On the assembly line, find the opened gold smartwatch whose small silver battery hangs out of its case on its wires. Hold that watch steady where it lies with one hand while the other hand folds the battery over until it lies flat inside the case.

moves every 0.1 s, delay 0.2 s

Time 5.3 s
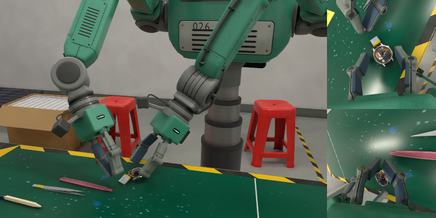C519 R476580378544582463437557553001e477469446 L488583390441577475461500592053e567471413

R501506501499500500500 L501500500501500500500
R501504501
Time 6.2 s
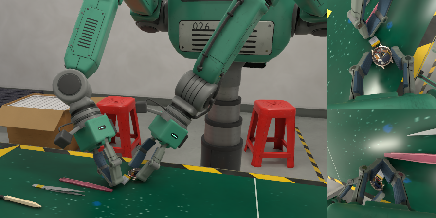C519 R476584379544582463437558552000e475472446 L487584389441577475461500592041e567472412

R503498503 L501500501500500500500
R503496503
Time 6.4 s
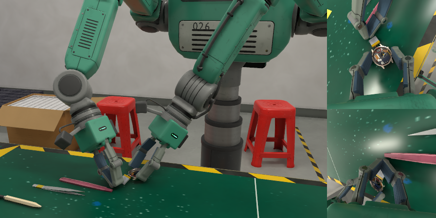C519 R477585379544582463438558553000e475472446 L487584389441577475461500592041e567472412

R502494502
R502492502
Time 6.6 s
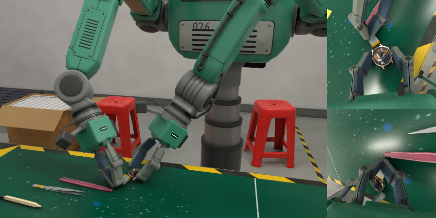C519 R477585379544582462438558553000e475472446 L487584389441577475461500592041e567472412

R503492503
R503491503
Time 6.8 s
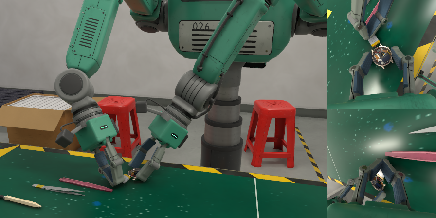C519 R477583379544582462438558553000e475471446 L487584389441577475461500592041e567472412

R504491504
R506491505500497500500
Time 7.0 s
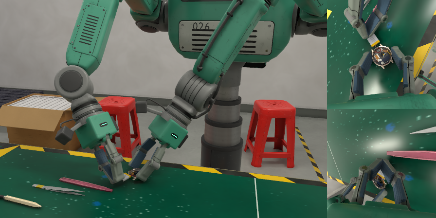C519 R477581379544582462438558553000e476469447 L487584389441577475461500592041e567472412

R507492506499493501500
R509493508498488501500
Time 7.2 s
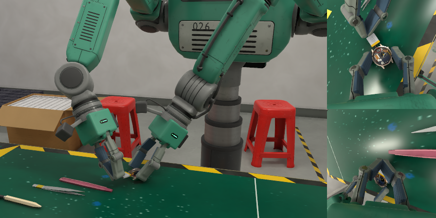C519 R477579380544582462437558552000e476468447 L487584389441577475461500592041e567472412

R510495509497484501500
R511497510496482502500
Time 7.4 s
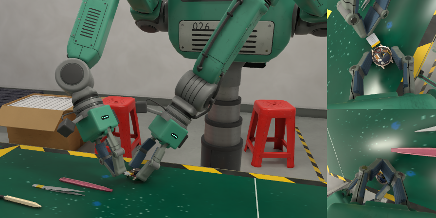C519 R478578380545582464434558548000e476466448 L487584389441577475461500592041e567472412

R512500511496481502500
R512503512496480502500
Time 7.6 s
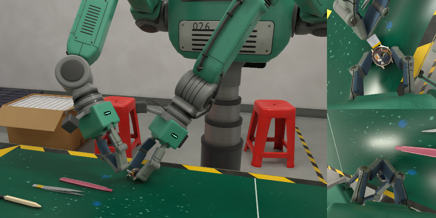C519 R480576382549581468426558535000e476466448 L487584390441577475461500592041e567472412

R512506511496480502500
R510505508495481502500
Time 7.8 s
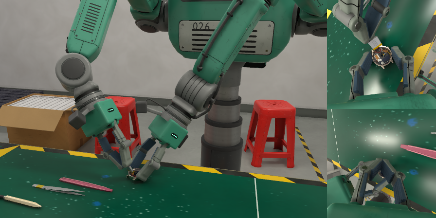C519 R482576384552581473421558522000e476466448 L487584390441577475461500592041e567472412

R508507508495481502500
R507508506495481502500
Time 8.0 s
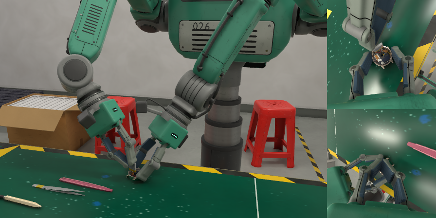C519 R484577386554581476419557512000e475467448 L487584390441577475461500592041e567473412

R506506505495481502500e503513494
R506505505496482502500
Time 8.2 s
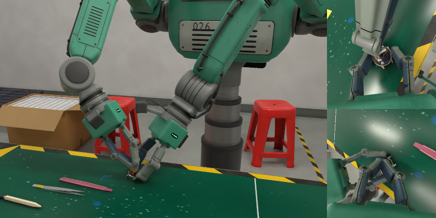C519 R486579387556581482417556495000e475469447 L487584389441577475461500592041e567472412

R505504504496483502500
R503504503496486502500
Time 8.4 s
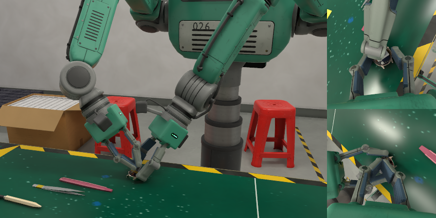C519 R487580388557581487418555482000e476471446 L487584389441577475461500592041e567472412

R503504503497490501500
R502503501
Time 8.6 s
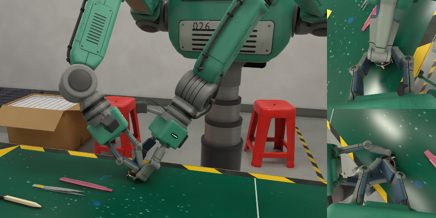C519 R487582389557582491420553472000e476472445 L487584389441577475461500592041e567472412

R501502501
R501500501500500501500
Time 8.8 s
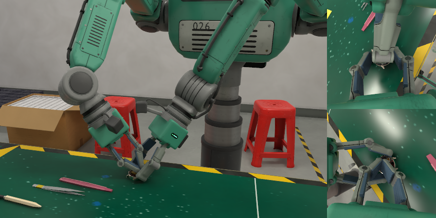C519 R488583389557582492421552468000e476473445 L487584389441577475461500592041e567472412

R500499501
R499494501
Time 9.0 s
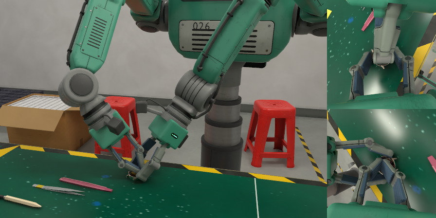C519 R488583389557582492421552468000e476473445 L487584389441577475461500592041e567472412

R496488501
R493477501
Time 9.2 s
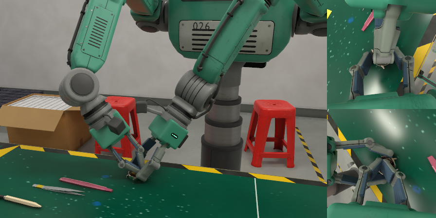C519 R487582389557582493421552468000e476473445 L487584389441577475461500592041e567472412

R490469502
R489469502
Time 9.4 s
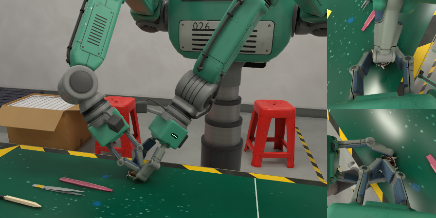C519 R486580389557582493421552468000e476470446 L487584389441577475461500592041e567472412

R491476502
R495486501
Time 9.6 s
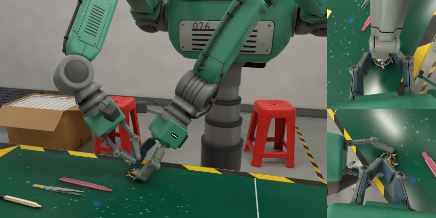C519 R484573390557582492421552468000e476465448 L487584389441577475461500592041e567472412

hold
hold
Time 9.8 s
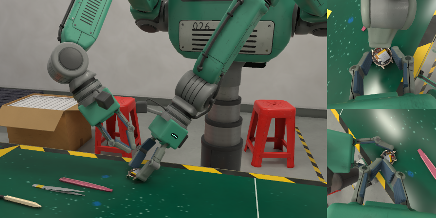C519 R482568390557582492421552468000e475463449 L487584389441577475461500592041e567472412

hold
hold
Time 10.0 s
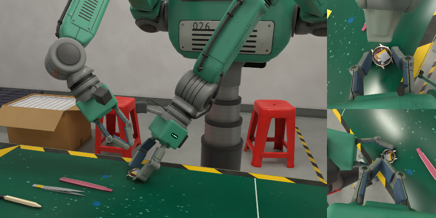C519 R482568390557582492421552468000e475463449 L487584389441577475461500592041e567472412

hold
L501498500
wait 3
L501499501500500500517
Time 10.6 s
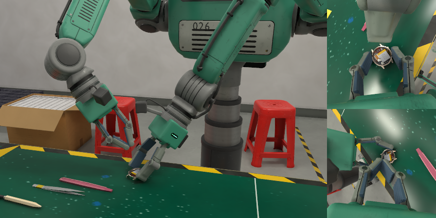C519 R482568390557582493421552468000e475463449 L487584389441577475461500592041e567472412

hold
hold
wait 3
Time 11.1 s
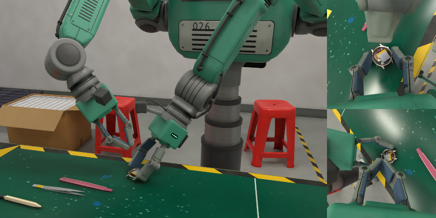C519 R482568390557582493421552468000e475463449 L487584390441577475461500592052e567472412

R501497501 L502496501
R499493501 L505490502
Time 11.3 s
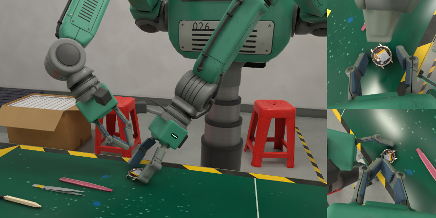C519 R482568390557582493421552468000e475463449 L487584390441577475461500592058e567472412

R496488502 L508482503
R493483502 L512474505
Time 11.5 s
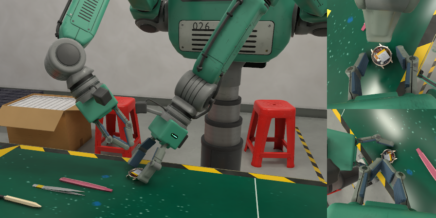C519 R481567390557582493421552468000e475463450 L488583390441577475461500592058e568471413

R492479502 L515468507
R490477502 L518463508
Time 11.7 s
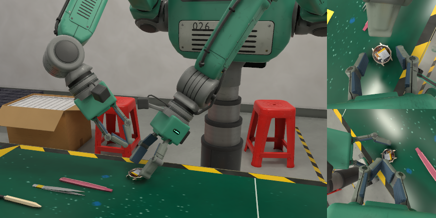C519 R480564390557582493421552468000e475461451 L490578391441577475461500592058e570466413

R490477502 L518464508
R492480502 L516469507
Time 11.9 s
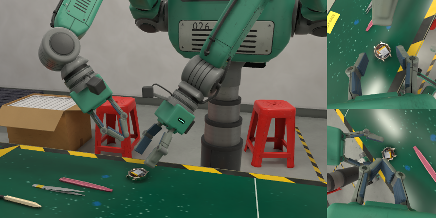C519 R477560390557582493421552468000e474458452 L494570392441577475461500592058e574459415

R495486502 L512479505
L506490502
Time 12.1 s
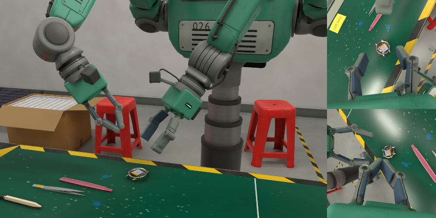C519 R476556391557582492421552468000e474456454 L496565393441577475461500592058e577452417

hold
R501499500 L500499500
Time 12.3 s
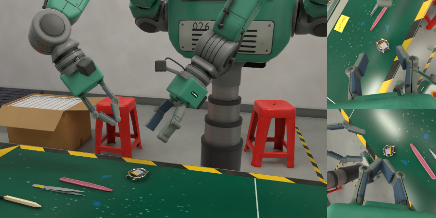C519 R475554391557582492421552468000e474455454 L498561394441577475461500592058e579450417

hold
L501498501
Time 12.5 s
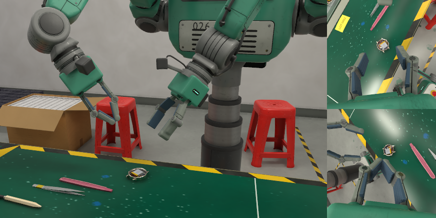C519 R474554391557582493421552468000e474455454 L498561394441577475461500592058e579450417

hold
hold
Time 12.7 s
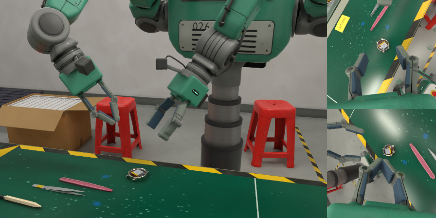C519 R474554391557582493421552468000e474455454 L498561394441577475461500592058e579450417

hold
hold
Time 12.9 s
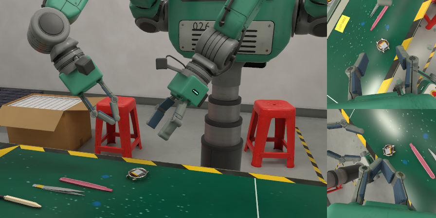C519 R474554391557582493421552468000e474455454 L498561394441577475461500592058e579450418

hold
hold
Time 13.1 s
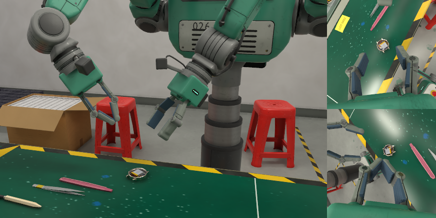C519 R474554391557582493421552468000e474455454 L498561394441577475461500592058e579450417

hold
hold
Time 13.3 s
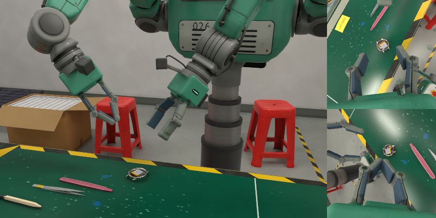C519 R474554391557582493421552468000e474455454 L498561394441577475461500592058e579450417

hold
hold
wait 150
done
